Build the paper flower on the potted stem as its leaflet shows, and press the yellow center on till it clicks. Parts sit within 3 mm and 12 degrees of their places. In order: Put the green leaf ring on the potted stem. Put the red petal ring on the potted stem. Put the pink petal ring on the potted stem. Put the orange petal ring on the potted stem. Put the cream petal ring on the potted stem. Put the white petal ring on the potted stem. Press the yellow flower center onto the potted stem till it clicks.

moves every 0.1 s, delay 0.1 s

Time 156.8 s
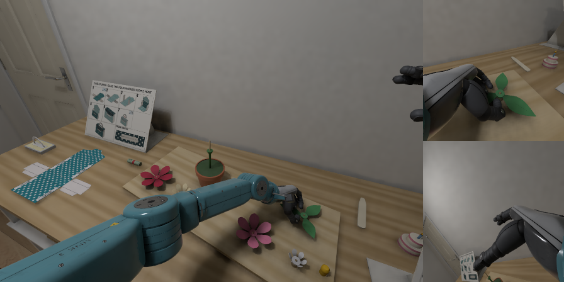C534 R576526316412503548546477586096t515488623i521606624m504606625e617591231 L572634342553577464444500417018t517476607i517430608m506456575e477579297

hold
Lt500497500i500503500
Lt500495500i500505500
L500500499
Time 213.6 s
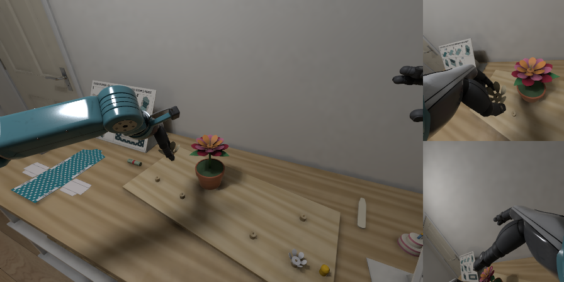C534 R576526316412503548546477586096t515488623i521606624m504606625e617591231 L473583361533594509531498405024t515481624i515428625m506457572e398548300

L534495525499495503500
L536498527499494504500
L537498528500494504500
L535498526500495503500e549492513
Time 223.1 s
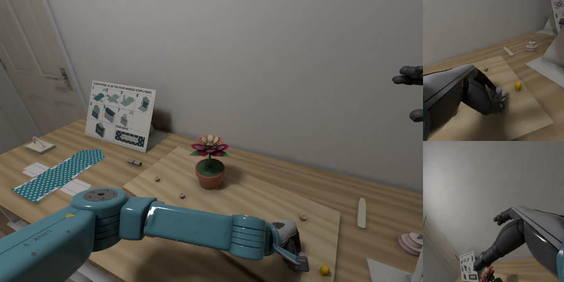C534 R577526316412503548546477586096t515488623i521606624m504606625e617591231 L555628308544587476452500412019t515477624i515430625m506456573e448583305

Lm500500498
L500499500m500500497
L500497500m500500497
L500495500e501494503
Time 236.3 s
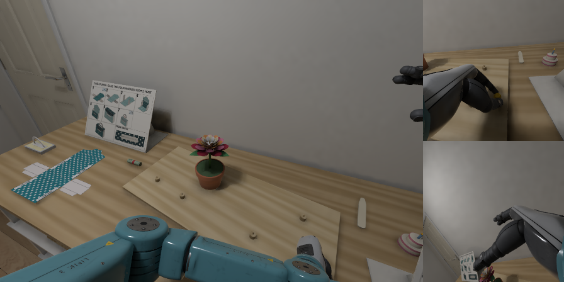C534 R576526316412503548546477586096t515488623i521606624m504606625e617591231 L570630302557582496493500400005t515469624i516442625m506456570e469590294

L500495500i502513496m500500497
L500494500
L500492500
L500490501m500500497
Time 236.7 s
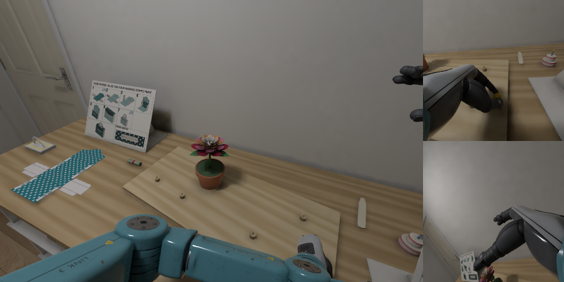C534 R576526316412503548546477586096t515488623i521606624m504606625e617591231 L570628302557582496493500400005t515469624i516441626m506456567e469590295

L500488501
L500486500
L500488500m500499498
L500494500
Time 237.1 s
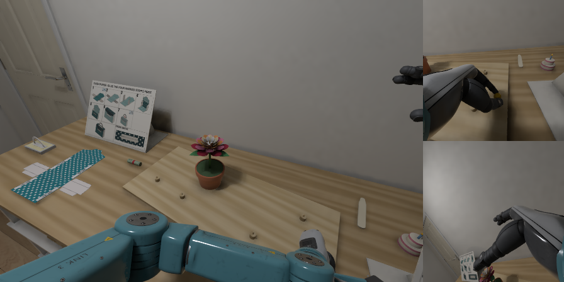C534 R576526316412503548546477586096t515488623i521606624m504606625e617591231 L570623302557582496493500400005t515469624i516441626m507456564e469588296

hold
hold
L497496503
L492492508e493493507
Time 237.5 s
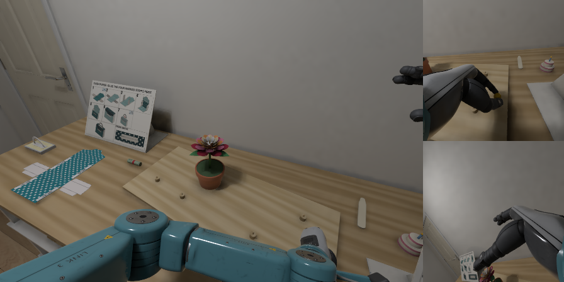C534 R576526316412503548546477586096t515488623i521606624m504606625e617591231 L570621303557582496493500400006t515469624i516441626m507455563e469588297

L486486515e486490512
L482481521e481489514
L477476526e476487516
L473472530e472484517
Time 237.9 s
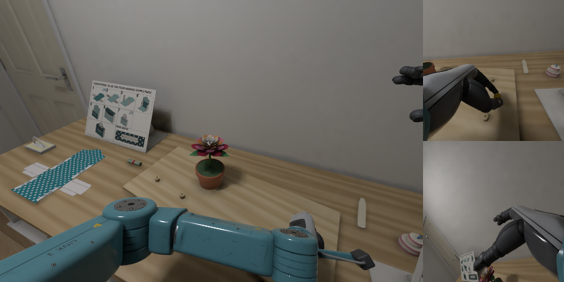C534 R577526316412503548546477586096t515488623i521606624m504606625e617591231 L562613311557582496493500400006t515469624i516441626m507455563e461583302

L472470531e471482516
L472470531499500500500e471482513
L472471531e472482511
L472471532e472481510
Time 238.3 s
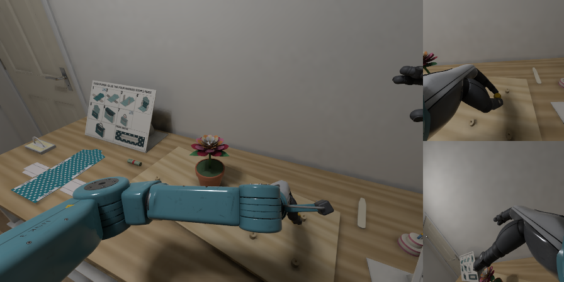C534 R577526316412503548546477586096t515488623i521606624m504606625e617591231 L550601324557582495493499400006t515469624i516441626m507455563e449576308

L472470532
L472470532
L472471531
L472471532
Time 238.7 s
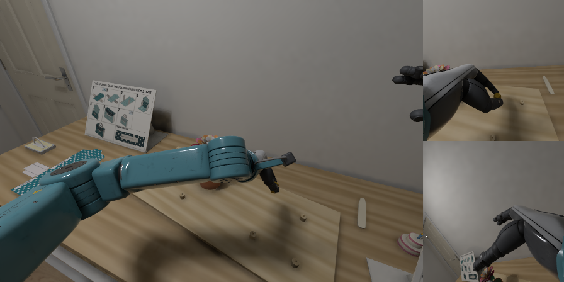C534 R577526316412503548546477586096t515488623i521606624m504606625e617591231 L539588338557582495493499400006t515469624i516441626m507455563e438568311

L471475532
L471479532e478484501
L470485533e478487499
L470490534e481491498
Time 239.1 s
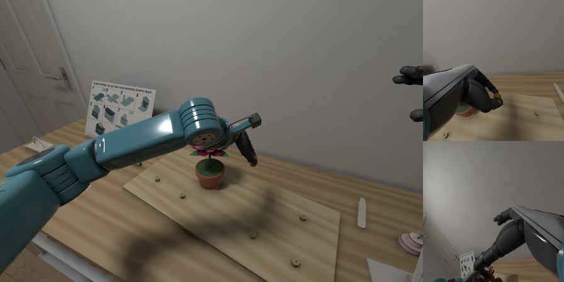C534 R577526316412503548546477586096t515488623i521606624m504606625e617591231 L526579352557582495493499400006t515469624i516441626m507455563e429561312

L469495535
L469498535
L469498535
L469499535
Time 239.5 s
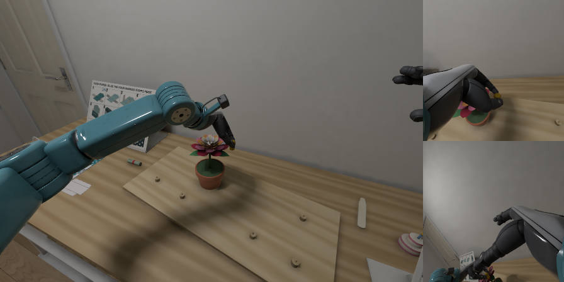C534 R577526316412503548546477586096t515488623i521606624m504606625e617591231 L513577367557582495493499400006t515469624i516441626m507455563e422560310

L470498533500499500500
L473499530
L479499524
L485499517
